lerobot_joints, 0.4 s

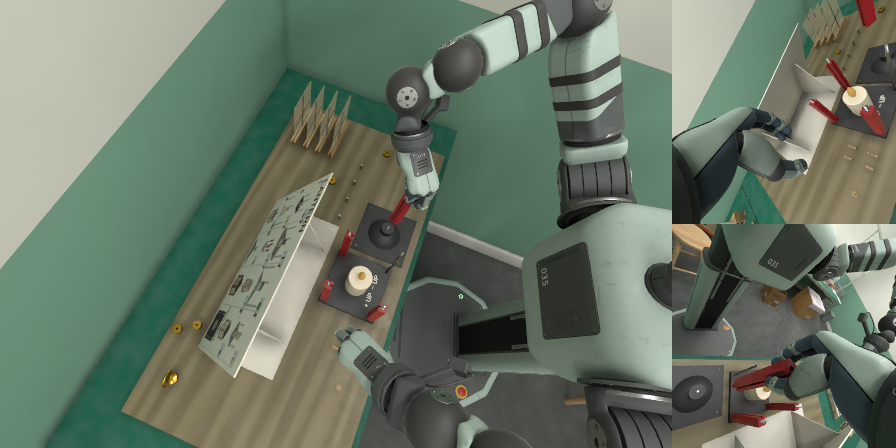R joints 146 39 45 105 38 -69 -127, 389 -152 322, 0 -1 -100, -54 84 0, 13, tips 12 24 104, 20 49 106, 5 50 105, -8 36 47. L joints 162 29 22 124 14 -13 -42, 455 140 290, 1 0 -100, -78 63 0, 39, tips 13 -14 104, 20 -66 105, 6 -66 105, -8 -34 55. Torso joints 727. Base. Camera 540 168 880, -2 -39 -92, -99 -14 8
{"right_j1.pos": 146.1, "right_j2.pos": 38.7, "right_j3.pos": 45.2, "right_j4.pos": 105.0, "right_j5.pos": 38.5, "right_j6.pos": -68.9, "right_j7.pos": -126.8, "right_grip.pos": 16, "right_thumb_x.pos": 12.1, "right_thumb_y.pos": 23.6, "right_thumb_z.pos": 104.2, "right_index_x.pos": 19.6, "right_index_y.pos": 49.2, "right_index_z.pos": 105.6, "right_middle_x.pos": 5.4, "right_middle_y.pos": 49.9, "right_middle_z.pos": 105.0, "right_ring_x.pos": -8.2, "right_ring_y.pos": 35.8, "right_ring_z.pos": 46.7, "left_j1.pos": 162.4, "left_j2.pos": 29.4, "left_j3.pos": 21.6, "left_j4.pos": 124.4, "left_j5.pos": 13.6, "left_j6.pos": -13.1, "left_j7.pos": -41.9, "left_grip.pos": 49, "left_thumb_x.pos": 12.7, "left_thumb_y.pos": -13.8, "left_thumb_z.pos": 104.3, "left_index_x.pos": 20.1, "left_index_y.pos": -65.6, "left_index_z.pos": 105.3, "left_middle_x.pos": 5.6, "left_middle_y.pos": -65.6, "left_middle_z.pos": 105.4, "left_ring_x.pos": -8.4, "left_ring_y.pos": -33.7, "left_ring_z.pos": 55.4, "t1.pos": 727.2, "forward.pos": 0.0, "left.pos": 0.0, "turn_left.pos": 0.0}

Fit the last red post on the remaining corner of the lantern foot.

{"right_j1.pos": 146.0, "right_j2.pos": 22.3, "right_j3.pos": 44.0, "right_j4.pos": 100.4, "right_j5.pos": 31.1, "right_j6.pos": -81.2, "right_j7.pos": -142.2, "right_grip.pos": 1, "right_thumb_x.pos": 15.1, "right_thumb_y.pos": 36.6, "right_thumb_z.pos": 101.2, "right_index_x.pos": 18.3, "right_index_y.pos": 41.4, "right_index_z.pos": 102.8, "right_middle_x.pos": 4.6, "right_middle_y.pos": 45.5, "right_middle_z.pos": 103.2, "right_ring_x.pos": -8.1, "right_ring_y.pos": 35.8, "right_ring_z.pos": 46.6, "left_j1.pos": 162.5, "left_j2.pos": 29.4, "left_j3.pos": 21.6, "left_j4.pos": 124.4, "left_j5.pos": 13.6, "left_j6.pos": -13.1, "left_j7.pos": -41.9, "left_grip.pos": 49, "left_thumb_x.pos": 12.5, "left_thumb_y.pos": -14.0, "left_thumb_z.pos": 104.2, "left_index_x.pos": 20.6, "left_index_y.pos": -65.6, "left_index_z.pos": 104.8, "left_middle_x.pos": 5.7, "left_middle_y.pos": -65.7, "left_middle_z.pos": 105.4, "left_ring_x.pos": -8.4, "left_ring_y.pos": -34.0, "left_ring_z.pos": 55.2, "t1.pos": 727.3, "forward.pos": 0.0, "left.pos": 0.1, "turn_left.pos": 0.0}
